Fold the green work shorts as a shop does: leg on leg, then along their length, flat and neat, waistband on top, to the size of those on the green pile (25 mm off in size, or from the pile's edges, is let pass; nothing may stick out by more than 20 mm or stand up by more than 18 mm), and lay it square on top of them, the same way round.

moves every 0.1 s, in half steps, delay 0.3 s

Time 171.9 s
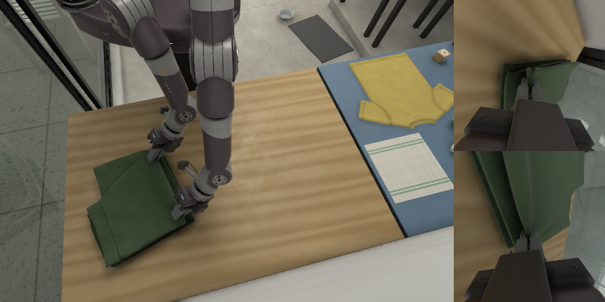C563 R431699343443577469433436463015e443593382 L457700296444577469433436463020e489593346

R494492500 L492490500
R496492500500500498500 L494490500500500500500
R500494502 L500494502502500498500
R504498506502500498500 L506498506
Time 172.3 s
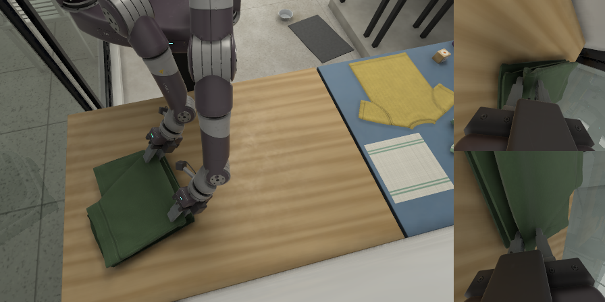C563 R430698342443576469433435463028e442591382 L456699296444577469433436463028e488592346

R510498509504500496500 L510498509502500496500
R515498511504500492500 L515498511504500492500
R519498513503500490500 L519498513505500490500
R523498515505500490500 L521498515505500490500
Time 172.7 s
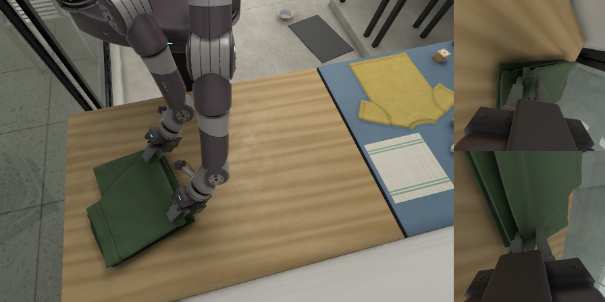C563 R431698342445578470432437462028e442590382 L456698296445578469432437462028e489591346

R525498517507500488500 L525498515507500488500
R525498517509500484500 L527496517509500484500
R525496515509500482500 L525494517509500482500
R523492515509500482500 L521492517509500482500
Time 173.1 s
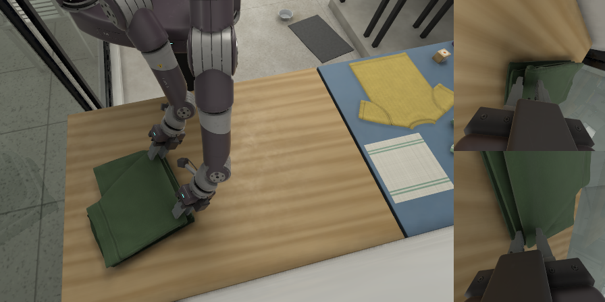C563 R436698345451583473427444460028e443587383 L461698299451583473428444460028e489587345

R519486513511500481500 L517488515511500481500
R515480511511500479500 L515480511513500479500
R510476507511500479500 L510476509513500479500
R506472506511500479500 L506472508511500479500
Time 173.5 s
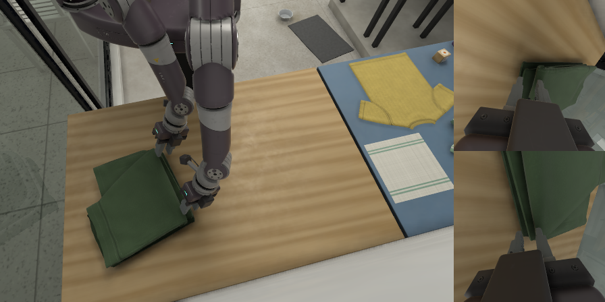C563 R442696348462590479421457457028e442581382 L467697302463590479421457456028e488580343

R504472504511500481500 L502472506509500482500
R500474504509500486500 L498472504509500484500
R496476502509500486500 L496474502509500486500
R496476500507500486500 L494476502507500486500
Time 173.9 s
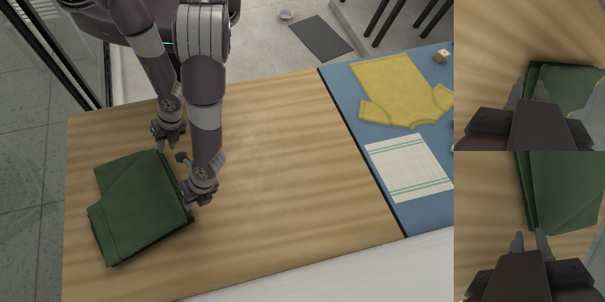C563 R444691349477596487415474454028e437571380 L469691303477596487416473454028e484570338

R492480498505500490500 L492480502505500488500
R492482498506500492500 L492482500506500492500
R494486500504500494500 L494486500506500494500
R496490500502500496500 L496490500502500494500
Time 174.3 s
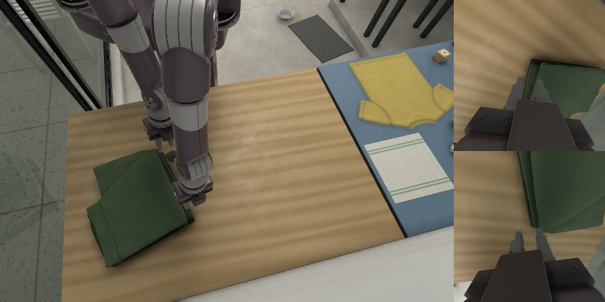C563 R444686349488599493413486452028e433565377 L469686303488599493413486452028e479564334

R496494500502500498500
L498496502
hold
hold
